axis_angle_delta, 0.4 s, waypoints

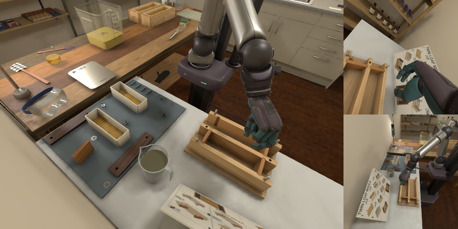R 471 400 216, 18 -3 -98, 37 93 3, 24, tips 15 27 125, 24 67 125, 6 66 125, -10 40 66, -21 40 59. Base. Camera 848 344 625, -55 -35 -76, -59 81 5

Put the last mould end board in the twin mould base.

position: 4.1 -11.8 0.2; rotation: 0.08 0.14 -0.99 32.0; thumb: 0.0 0.0 0.0; index: 0.0 0.0 0.0; middle: 0.0 0.0 0.0; ring: 0.0 0.0 0.0; little: 0.0 0.0 -0.1
